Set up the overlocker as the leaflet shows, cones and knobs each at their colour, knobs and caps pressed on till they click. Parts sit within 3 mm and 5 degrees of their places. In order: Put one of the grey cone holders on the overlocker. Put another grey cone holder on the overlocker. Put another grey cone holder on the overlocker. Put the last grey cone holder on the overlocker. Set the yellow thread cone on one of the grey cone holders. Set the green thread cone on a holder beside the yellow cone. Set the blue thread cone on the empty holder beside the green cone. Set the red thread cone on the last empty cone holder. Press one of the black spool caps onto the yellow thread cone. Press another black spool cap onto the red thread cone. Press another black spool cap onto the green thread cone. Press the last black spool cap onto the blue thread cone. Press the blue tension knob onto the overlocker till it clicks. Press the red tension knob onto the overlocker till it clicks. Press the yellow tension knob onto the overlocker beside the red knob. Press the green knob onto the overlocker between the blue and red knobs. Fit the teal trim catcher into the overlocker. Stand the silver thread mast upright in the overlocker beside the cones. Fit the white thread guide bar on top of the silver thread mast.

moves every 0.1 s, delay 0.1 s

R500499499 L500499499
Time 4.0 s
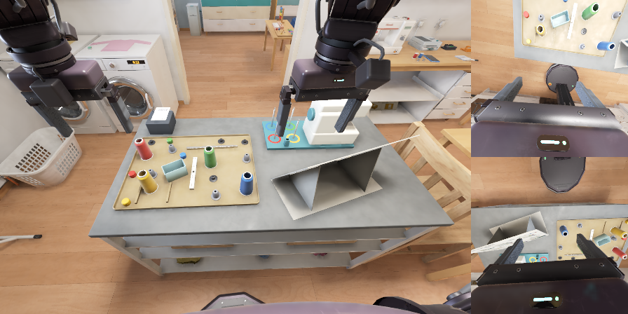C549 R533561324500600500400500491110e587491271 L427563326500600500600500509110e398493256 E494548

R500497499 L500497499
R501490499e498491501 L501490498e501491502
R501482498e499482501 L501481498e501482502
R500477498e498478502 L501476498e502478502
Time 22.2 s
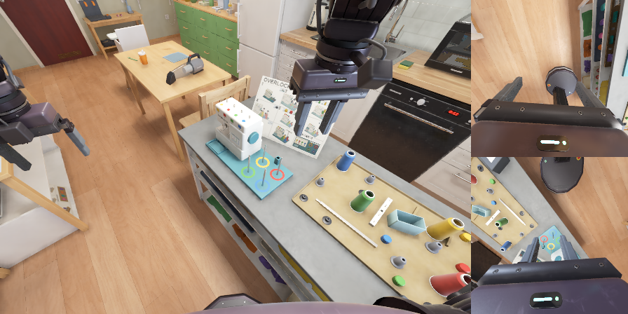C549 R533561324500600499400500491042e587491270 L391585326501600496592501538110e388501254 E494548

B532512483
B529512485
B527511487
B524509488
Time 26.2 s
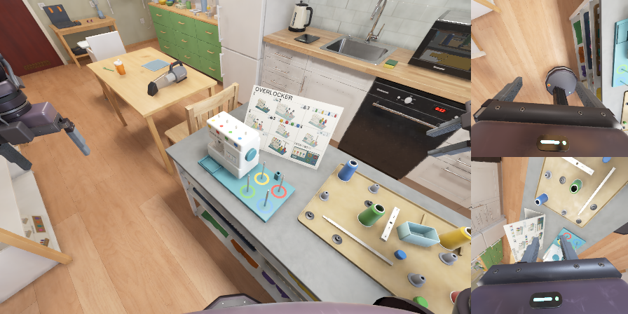C549 R612580333487590542481539410042e623535232 L390584327500600496592501538110e387501254 E494548

R485526512504470488500e505523519
R483524513505469487500e503519520
R481520514505470487500e503518521
R480517514505471487500e501513523
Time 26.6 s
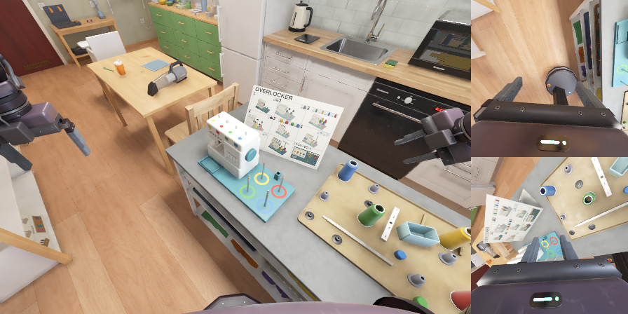C549 R606593339484590541530544415042e626545239 L390585327500600496592501538110e387501254 E494548

R481514513504471486500e501508523
R483511512504472485500e500505522
R484509511504474486500e498504521
R486507511504475486500
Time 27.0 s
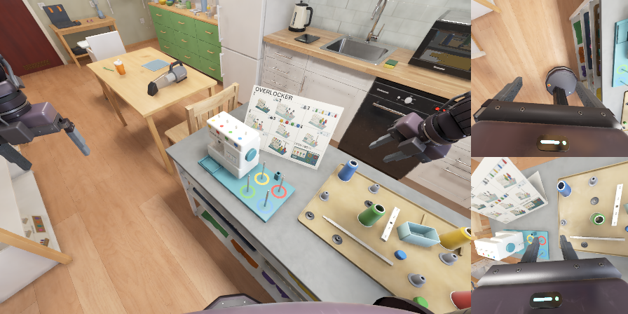C549 R598600345485591539572537441042e626549248 L390584326500600496592501538110e387501254 E494548

R488505510504477486500
R490503509503479487500e497499517
R492502507502481488500e497498516
R493501506502483489500e497495513 Le501499503
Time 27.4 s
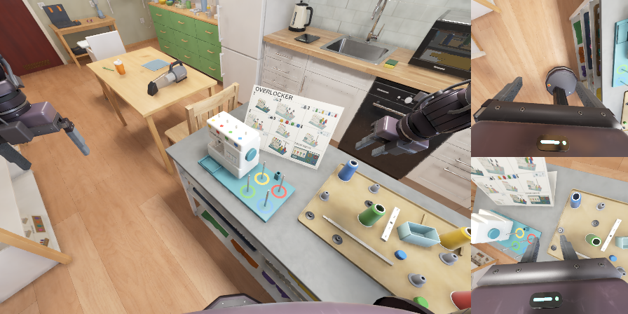C549 R593603351490591539594522474042e625550255 L390585326500600496592501538110e387501254 E494548

R495500505502485490500e496496511
R497497506503486490500e496495511
R498499504502490492500e496496509
R498500502501492494500e497497508
